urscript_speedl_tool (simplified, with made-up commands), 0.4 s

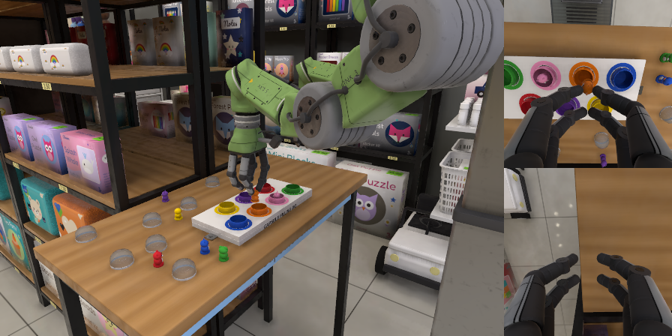R 193 323 1200, 0 100 0, -61 0 -79, 27, tips 18 -22 147, 18 21 147, -18 22 147, -18 -22 147. L -13 315 768, 0 100 -1, -61 -1 -79, 13, tips 18 14 147, 18 -15 147, -18 -8 144, -18 8 144. Base. Camera 403, -1 33 94, 100 2 0

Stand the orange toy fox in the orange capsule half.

right: speedl(in_tool([0.000, 0.000, 0.000, 0.00, 0.00, 0.00]), a=5)
right: rq_move(200)
right: set_thumb([0.000, 0.000, 0.000])
right: set_index([0.000, 0.000, 0.000])
right: set_middle([0.000, 0.000, 0.000])
right: set_ring([0.000, 0.000, 0.000])
left: speedl(in_tool([0.009, -0.018, 0.025, 0.00, 0.00, 0.00]), a=5)
left: rq_move(255)
left: set_thumb([0.000, 0.000, 0.000])
left: set_index([0.000, 0.000, 0.000])
left: set_middle([0.000, 0.000, 0.000])
left: set_ring([0.000, 0.000, 0.000])
set_base([0.000, 0.000, 0.000])
